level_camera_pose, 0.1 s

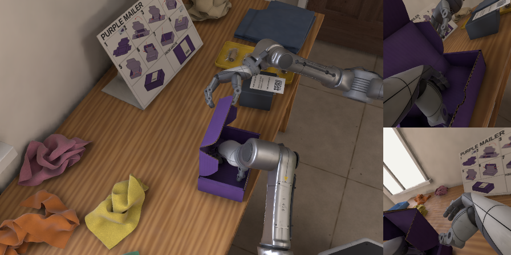R 84 932 868, -26 50 -83, -95 2 31, 40, tips 14 23 134, 25 79 136, 6 79 135, -11 79 131. L 114 1034 699, -1 100 1, 59 1 -81, 67, tips 11 -6 134, 25 -87 135, 6 -90 135, -12 -91 131. Base. Camera 1832, -1 77 64, 100 1 0
R521733467474550417405502531040t500500500i500500500m500500500r500500500 L528759425499600501559501419067t500500500i500500500m500500500r500500500 B500500500

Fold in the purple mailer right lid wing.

R521733468474550417405502531040t500501500m500500501 L528760425499600501559502419058t501490500i500498500m500501500
